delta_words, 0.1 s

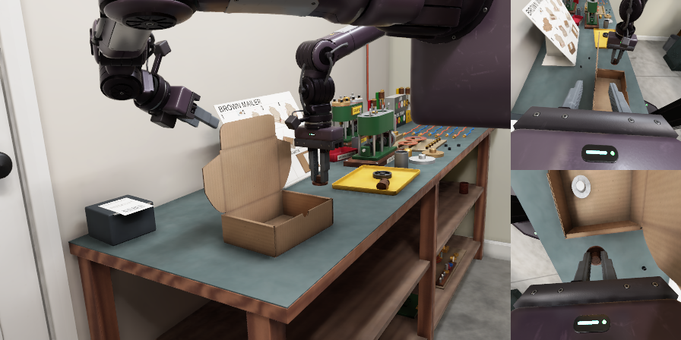R 138 293 1090, 0 100 0, -73 0 68, 17. L -113 124 939, 55 50 67, 77 0 -64, 46. Base. Camera 397, -1 24 97, 100 6 0

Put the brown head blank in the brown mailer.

R left 39 near 39 tipaway 0 close 17 L right 0 B500500500
